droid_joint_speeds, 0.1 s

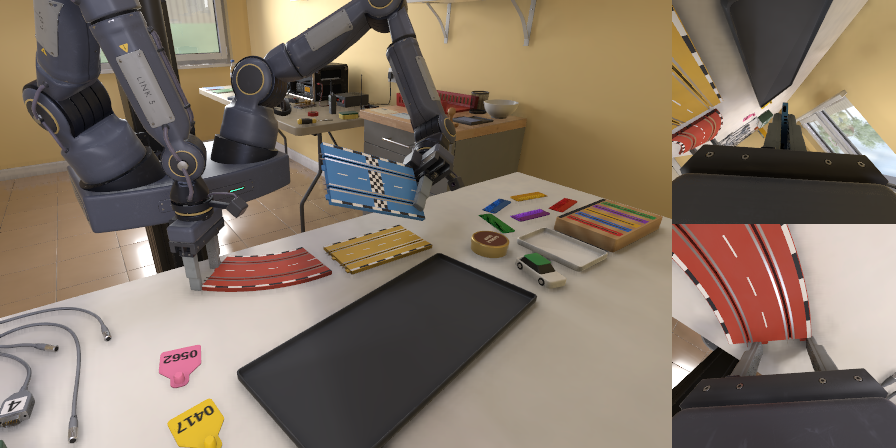R joints -25 52 -9 124 -49 16 26, 336 -85 792, 0 0 -100, 66 -75 0, 62. L joints 39 47 9 95 64 53 -12, 546 246 909, 51 -78 -36, 71 14 69, 8. Torso joints 532. Camera 995 -274 1202, -72 54 -44, 61 80 -1

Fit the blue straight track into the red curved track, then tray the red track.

[0.14, -0.11, 0.19, -0.04, 0.10, 0.29, -0.14, 0.51, 0.00, 0.00, 0.00, 0.00, 0.00, 0.00, 0.00, 1.00, 0.000]
